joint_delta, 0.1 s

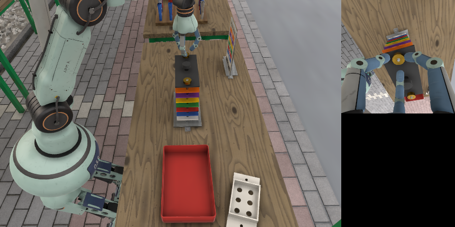R joints -37 18 76 -7 76 85, 426 302 261, 1 0 -100, 69 -72 0, 38, tips 0 -28 146, 24 9 145, -21 18 146. Torso joints 157. Base. Camera 405 -568 823, -5 68 -73, 100 1 -5

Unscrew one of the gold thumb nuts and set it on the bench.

R501502509500489501503t500500500i501505501m496497500 B500500500
